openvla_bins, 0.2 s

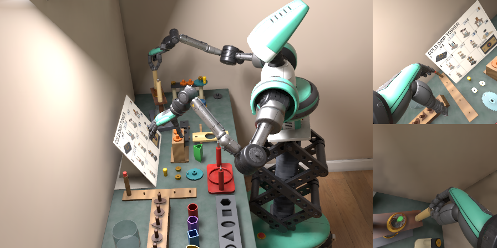R -170 -307 2185, -3 83 55, -93 -23 29, 0, tips 13 41 123, 25 57 125, 5 52 124, -10 43 56, -22 42 51. L -79 43 1631, 7 84 54, 98 5 -21, 96, tips 15 12 123, 21 -106 124, 4 -106 125, -12 -107 122, -28 -104 102. Base. Camera 1226, -8 -84 -54

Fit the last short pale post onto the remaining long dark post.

128 128 128 128 128 128 0 128 128 128 128 128 128 128 128 128 128 128 128 128 128 128 128 128 128 128 128 128 255 128 128 128 128 128 128 128 128 128 128 128 128 128 128 128 128 128 128
